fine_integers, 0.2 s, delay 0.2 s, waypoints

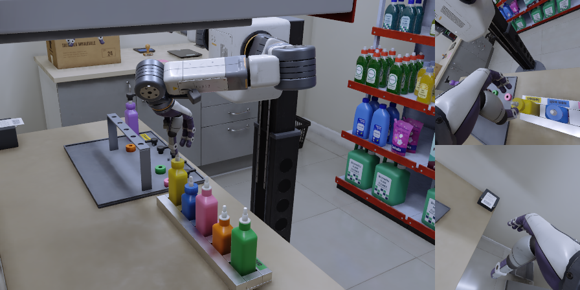R 492 -434 325, 0 0 -100, 100 0 0, 96, tips 15 -12 123, 21 106 124, 4 106 125, -13 107 122, -28 104 102. L 416 352 187, 1 -1 -100, 77 64 1, 43, tips 17 -18 124, 24 -76 125, 6 -76 125, -10 -40 61, -22 -40 55. Base. Camera 792 1346 640, -40 -83 -39, -90 43 1
49175,-43442,32474,-22209,-22207,1,9600,1498,-1203,12307,2111,10564,12424,396,10633,12533,-1253,10668,12163,-2813,10436,10223,41558,35183,18654,13332,28292,10,4291,1652,-1810,12408,2413,-7640,12493,554,-7562,12489,-1003,-4015,6135,-2204,-3975,5499,0,0,0

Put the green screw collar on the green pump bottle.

49174,-43417,32478,-22211,-22210,3,9600,1492,-1200,12307,2112,10562,12425,393,10631,12533,-1256,10666,12164,-2815,10434,10224,39116,32017,19964,11166,29239,11,4291,1552,-1823,12409,2410,-7615,12479,614,-7542,12501,-1001,-4003,6611,-2102,-3887,5914,5,-33,3
